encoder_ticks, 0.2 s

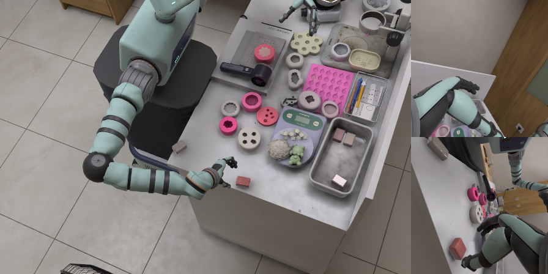R joints 3 96 -2 111 -55 57 54, 449 -339 81, 44 17 -88, -17 98 10, 55, tips 13 5 105, 18 74 105, 3 73 105. L joints 81 73 -30 116 109 -53 100, 514 70 396, -12 -92 -37, -99 12 2, 81, tips 13 10 103, 18 -89 104, 3 -89 105. Torso joints 139. Camera 769 -886 1547, -27 39 -88, 91 41 -10
2081,3137,2029,3310,1417,2692,2661,55,13,5,105,18,74,105,3,73,105,2971,2879,1712,3373,3293,1449,3190,81,13,10,103,18,-89,104,3,-89,105,139

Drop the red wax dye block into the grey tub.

2176,3103,1933,3296,1376,2687,2679,56,13,5,105,18,74,105,4,74,105,2971,2878,1711,3373,3293,1449,3189,81,13,10,103,18,-89,104,3,-89,105,139
